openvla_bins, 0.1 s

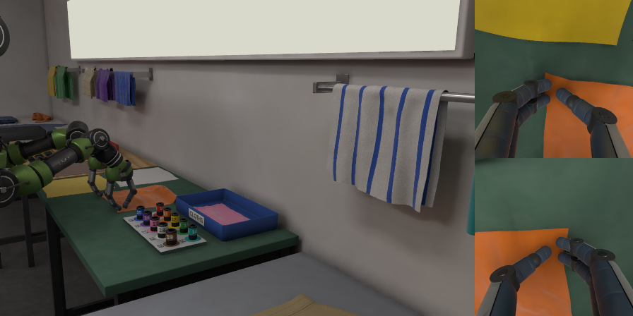R -389 157 1484, 1 97 22, -87 12 -48, 6, tips 0 -12 145, 12 11 147, -12 12 147. L -499 122 1639, 2 98 22, 83 -13 54, 6, tips 0 11 146, 12 -11 147, -12 -12 147. Base. Camera 487, 0 -98 -21

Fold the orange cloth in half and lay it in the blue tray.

125 129 125 128 128 128 21 128 128 128 128 127 127 128 128 128 124 129 126 128 128 128 20 128 128 128 128 128 127 128 128 128 128 128 128
